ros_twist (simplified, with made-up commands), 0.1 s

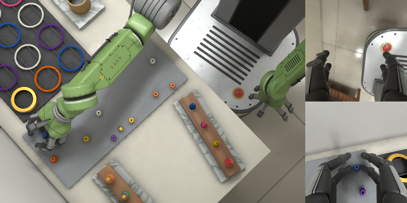R 697 -274 818, 59 -24 -77, -38 -93 0, 22, tips 18 -19 147, 18 19 147, -18 19 146, -18 -19 147. L 140 239 393, -2 20 -98, 0 -98 -20, 126, tips 18 74 147, 18 -74 147, -18 -74 147, -18 74 147. Base. Camera 589 38 2146, -11 -9 -99, -59 81 0

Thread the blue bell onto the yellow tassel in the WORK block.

right_twist: {linear: {x: 0.000, y: 0.000, z: 0.000}, angular: {x: 0.00, y: 0.00, z: 0.00}}
right_gripper: {position: 0.012}
right_thumb: {thumb_x: 0.000, thumb_y: 0.000, thumb_z: 0.000}
right_index: {index_x: 0.000, index_y: 0.000, index_z: 0.000}
right_middle: {middle_x: 0.000, middle_y: 0.000, middle_z: 0.000}
right_ring: {ring_x: 0.000, ring_y: 0.000, ring_z: 0.000}
left_twist: {linear: {x: 0.000, y: 0.000, z: 0.000}, angular: {x: 0.00, y: 0.00, z: 0.00}}
left_gripper: {position: 0.126}
left_thumb: {thumb_x: 0.000, thumb_y: 0.000, thumb_z: 0.000}
left_index: {index_x: 0.000, index_y: 0.000, index_z: 0.000}
left_middle: {middle_x: 0.000, middle_y: 0.000, middle_z: 0.000}
left_ring: {ring_x: 0.000, ring_y: 0.000, ring_z: 0.000}
cmd_vel: {linear: {x: 0.000, y: 0.000}, angular: {z: 0.00}}
